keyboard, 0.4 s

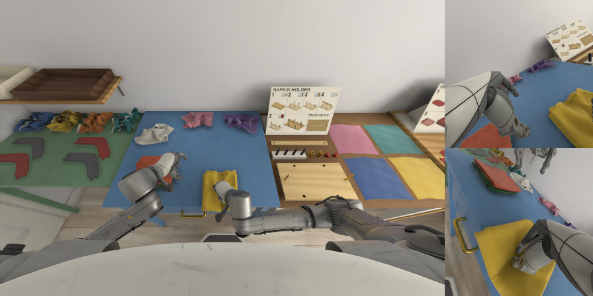R -8 726 229, 0 100 0, -51 0 86, 2, tips 17 39 134, 17 67 135, 7 47 78, -11 43 70. L -174 585 316, 26 94 22, -13 26 -96, 46, tips 12 -8 134, 16 -93 135, 7 -47 81, -11 -44 71. Base. Head 0 54. Camera 1528, 0 81 59, 100 0 0

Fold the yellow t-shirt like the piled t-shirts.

R> s7
